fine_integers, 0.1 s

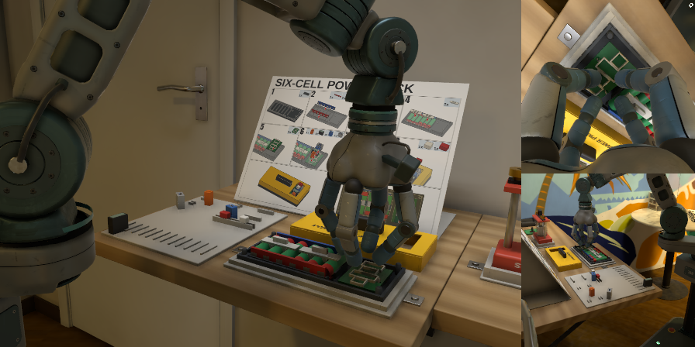R 340 -484 854, 1 0 -100, 34 94 1, 30, tips 0 -25 158, 24 0 157, 0 25 158, -24 0 157. Base. Camera -248 -485 1095, 94 23 -24, 24 -97 2
34048,-48357,85374,5327,30836,82,3030,0,-2460,15778,2436,0,15739,0,2470,15769,-2443,0,15735,0,0,0

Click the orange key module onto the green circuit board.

36979,-45012,86862,6360,30433,340,3643,0,-2766,15776,2838,0,15732,0,2789,15763,-2831,0,15727,-1,-1,1
